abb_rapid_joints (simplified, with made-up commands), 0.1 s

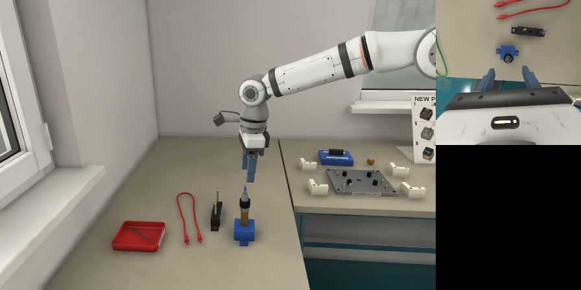R joints 0 35 77 0 64 148, 693 -1 213, 7 0 -100, 52 -85 3, 60. Torso joints 464. Camera 424 706 603, 42 -82 -38, -89 -45 -2
MoveAbsJ [0.1,35.0,77.2,0.2,63.8,148.4], v10, fine, tool0;
g_MoveTo 60.3;
Set_torso [464.5];

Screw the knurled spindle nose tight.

MoveAbsJ [0.1,27.8,87.2,0.1,53.6,136.9], v400, fine, tool0;
g_MoveTo 63.3;
